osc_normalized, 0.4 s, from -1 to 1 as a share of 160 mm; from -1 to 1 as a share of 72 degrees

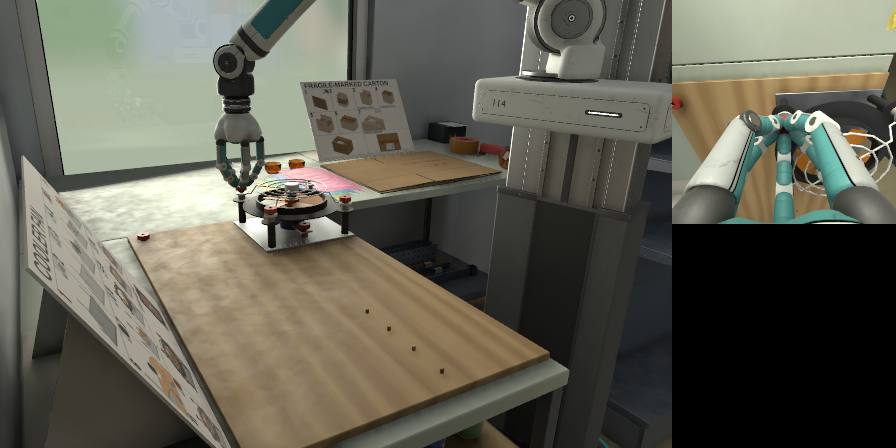R 417 -522 939, 0 0 -100, -31 95 0, 12, tips 0 -14 146, 12 -4 145, 9 11 147, -8 12 147, -14 -4 147. Base. Camera 1072 446 1243, -66 -67 -33, -71 70 1

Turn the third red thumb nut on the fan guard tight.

[-0.002, 0.001, -0.001, -0.003, 0.004, -0.608, 0.85, 0.000, 0.000, 0.000, 0.000, 0.000, 0.000, 0.000, 0.000, 0.000, 0.000, 0.000, 0.000, 0.000, 0.000, 0.000, 0.000, 0.000, 0.000]
